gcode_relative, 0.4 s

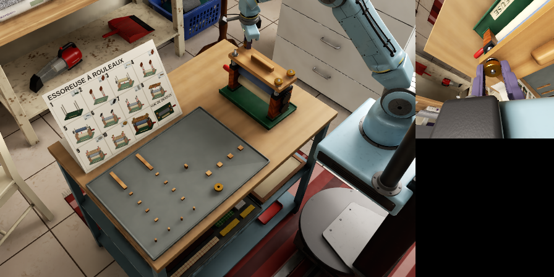R 618 99 208, 0 0 -100, -84 54 0, 26. Base. Camera -169 1056 1168, 45 -43 -78, -69 -72 0

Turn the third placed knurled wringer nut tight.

G91 G1 X-4.6 Y-4.0 Z-0.2 A0.1 B0.0 C-27.1 S0.0
